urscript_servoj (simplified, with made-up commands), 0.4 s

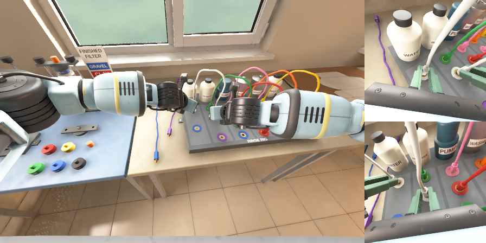R joints 124 41 -101 115 -141 65 81, 614 -144 67, 72 11 -69, 14 -99 -2, 16. L joints 128 16 -106 88 -126 41 57, 661 -43 67, 60 -42 -68, -60 -80 -3, 16. Torso joints 297. Base. Head 0 48. Camera 226 0 436, 67 0 -74, 0 -100 0
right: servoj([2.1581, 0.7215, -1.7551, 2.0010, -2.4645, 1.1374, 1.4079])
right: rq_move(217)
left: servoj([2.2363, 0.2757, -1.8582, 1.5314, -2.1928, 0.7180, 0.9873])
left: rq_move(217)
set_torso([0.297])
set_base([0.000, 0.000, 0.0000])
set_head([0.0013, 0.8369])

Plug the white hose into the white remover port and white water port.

right: servoj([2.1439, 0.7188, -1.7582, 1.9925, -2.4801, 1.1302, 1.4115])
right: rq_move(255)
left: servoj([2.2223, 0.2729, -1.8607, 1.5229, -2.2050, 0.7148, 0.9879])
left: rq_move(255)
set_base([0.000, 0.000, 0.0001])
set_head([0.0015, 0.8352])
